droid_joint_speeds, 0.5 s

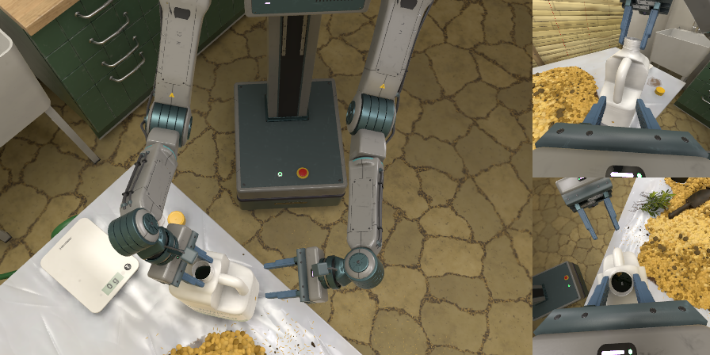R joints 43 14 80 42 -110 -58, 710 -258 268, 18 47 -86, 94 -35 1, 42. L joints 46 -15 49 54 -84 -81, 727 -114 209, 0 -90 -43, -100 0 0, 53. Torso joints 798. Camera 910 -131 1267, -37 2 -93, 5 100 0

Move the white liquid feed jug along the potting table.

[0.02, -0.07, -0.02, -0.07, 0.00, 0.01, 0.71, 0.00, 0.00, 0.01, 0.00, 0.00, 0.00, 0.52, 0.000]
